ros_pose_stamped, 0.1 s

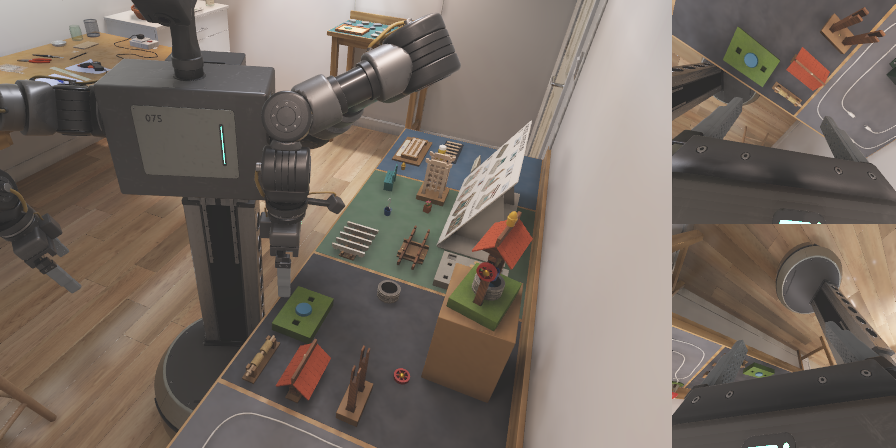R 380 -195 189, -19 28 -94, -83 -56 0, 110. L 423 239 252, 0 0 -100, 100 0 0, 110. Base. Camera 1048 289 823, -80 4 -60, 1 100 6
right_pose: {position: {x: 0.3798, y: -0.1953, z: 0.1885}, orientation: {x: -0.870, y: 0.462, z: 0.154, w: 0.082}}
right_gripper: {position: 0.1100}
left_pose: {position: {x: 0.4232, y: 0.2392, z: 0.2515}, orientation: {x: -0.708, y: -0.706, z: 0.001, w: 0.001}}
left_gripper: {position: 0.1100}
base: {forward: 0.0000, left: 0.0000, turn_left: 0.000}

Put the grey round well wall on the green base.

right_pose: {position: {x: 0.3769, y: -0.1953, z: 0.1893}, orientation: {x: -0.870, y: 0.462, z: 0.154, w: 0.082}}
left_pose: {position: {x: 0.4198, y: 0.2394, z: 0.2529}, orientation: {x: -0.708, y: -0.706, z: 0.000, w: -0.001}}
base: {forward: 0.0230, left: 0.0000, turn_left: 0.000}
